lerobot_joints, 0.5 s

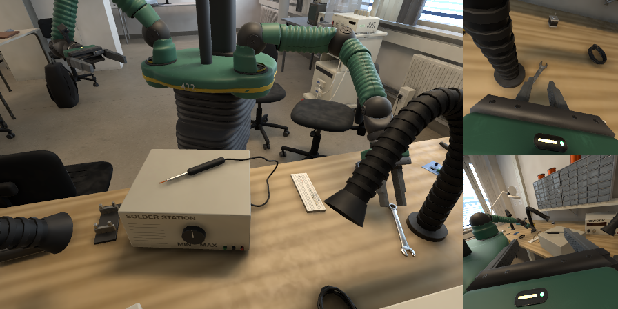R joints 72 33 24 126 49 91 25, 342 -209 1058, 24 97 -7, 97 -24 2, 110. L joints 111 89 68 94 78 -22 16, 416 693 787, 66 28 -69, 41 -91 1, 36. Torso joints 598. Base. Camera 991 443 1288, -76 -27 -59, -32 95 -1
{"right_j1.pos": 71.9, "right_j2.pos": 32.9, "right_j3.pos": 24.0, "right_j4.pos": 126.1, "right_j5.pos": 49.2, "right_j6.pos": 90.8, "right_j7.pos": 24.8, "right_grip.pos": 100, "left_j1.pos": 110.9, "left_j2.pos": 89.2, "left_j3.pos": 67.6, "left_j4.pos": 93.7, "left_j5.pos": 77.7, "left_j6.pos": -22.0, "left_j7.pos": 16.0, "left_grip.pos": 33, "t1.pos": 597.8, "forward.pos": 0.0, "left.pos": 0.0, "turn_left.pos": 0.0}

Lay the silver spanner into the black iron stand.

{"right_j1.pos": 71.9, "right_j2.pos": 33.0, "right_j3.pos": 24.0, "right_j4.pos": 126.1, "right_j5.pos": 49.2, "right_j6.pos": 90.8, "right_j7.pos": 24.8, "right_grip.pos": 100, "left_j1.pos": 108.8, "left_j2.pos": 92.0, "left_j3.pos": 68.2, "left_j4.pos": 91.2, "left_j5.pos": 66.3, "left_j6.pos": -24.3, "left_j7.pos": 28.0, "left_grip.pos": 33, "t1.pos": 597.8, "forward.pos": 0.0, "left.pos": 0.0, "turn_left.pos": 0.0}
